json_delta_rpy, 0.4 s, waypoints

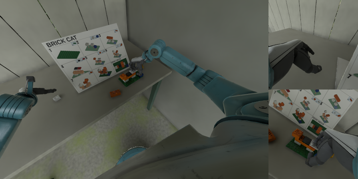R 583 -222 58, -11 22 -97, 97 25 -5, 26, tips 16 18 106, 16 75 108, 6 44 74. L 630 271 97, 59 -37 -71, -51 -86 2, 34, tips 15 -13 124, 15 -80 125, 7 -44 74. Base. Camera 182 -30 486, 53 -25 -81, -43 -90 0

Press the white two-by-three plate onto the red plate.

{"right": {"position": {"x": -2.7, "y": -1.0, "z": -4.0}, "rotation": {"roll": -0.5, "pitch": 2.2, "yaw": 0.0}, "grip": 0.29, "thumb": {"thumb_x": -0.1, "thumb_y": 0.1, "thumb_z": -0.1}, "index": {"index_x": -2.2, "index_y": 3.4, "index_z": 4.0}, "middle": {"middle_x": 0.0, "middle_y": 0.1, "middle_z": -0.6}}, "left": {"position": {"x": 0.4, "y": -0.8, "z": 1.2}, "thumb": {"thumb_x": 0.6, "thumb_y": 0.4, "thumb_z": -0.4}, "index": {"index_x": -0.1, "index_y": -0.7, "index_z": 0.0}, "middle": {"middle_x": 0.0, "middle_y": 0.3, "middle_z": -0.3}}, "base": {"forward": -0.2, "left": -0.4, "turn_left": 0.0}}
